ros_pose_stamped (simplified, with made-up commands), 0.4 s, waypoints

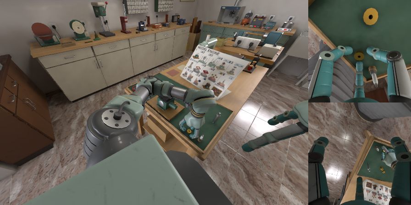R 383 -3 292, 0 0 -100, 0 100 0, 142, tips 0 -82 147, 71 41 147, -71 41 147. L 391 222 25, 0 0 -100, 99 15 0, 38, tips 0 27 147, 23 -13 146, -23 -14 146. Base. Head 59 45. Camera 68 71 543, 37 61 -70, 85 -52 0
right_pose: {position: {x: 0.3831, y: -0.0029, z: 0.2919}, orientation: {x: -0.001, y: -1.000, z: 0.000, w: 0.002}}
right_gripper: {position: 0.1421}
right_thumb: {thumb_x: 0.0000, thumb_y: -0.0818, thumb_z: 0.1467}
right_index: {index_x: 0.0707, index_y: 0.0408, index_z: 0.1467}
right_middle: {middle_x: -0.0707, middle_y: 0.0408, middle_z: 0.1467}
left_pose: {position: {x: 0.3905, y: 0.2223, z: 0.0253}, orientation: {x: 0.652, y: 0.758, z: -0.001, w: 0.001}}
left_gripper: {position: 0.0380}
left_thumb: {thumb_x: 0.0000, thumb_y: 0.0271, thumb_z: 0.1465}
left_index: {index_x: 0.0233, index_y: -0.0133, index_z: 0.1464}
left_middle: {middle_x: -0.0233, middle_y: -0.0138, middle_z: 0.1462}
base: {forward: 0.0000, left: 0.0000, turn_left: 0.000}
head: {pan: 1.022, tilt: 0.779}

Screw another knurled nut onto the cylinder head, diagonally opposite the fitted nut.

right_pose: {position: {x: 0.3826, y: -0.0022, z: 0.2924}, orientation: {x: -0.001, y: -1.000, z: 0.000, w: 0.001}}
left_pose: {position: {x: 0.3903, y: 0.2221, z: 0.0255}, orientation: {x: 0.654, y: 0.756, z: -0.001, w: 0.001}}
left_gripper: {position: 0.0267}
left_thumb: {thumb_x: 0.0000, thumb_y: 0.0197, thumb_z: 0.1465}
left_index: {index_x: 0.0178, index_y: -0.0105, index_z: 0.1464}
left_middle: {middle_x: -0.0191, middle_y: -0.0110, middle_z: 0.1462}
base: {forward: 0.0000, left: -0.0001, turn_left: 0.000}
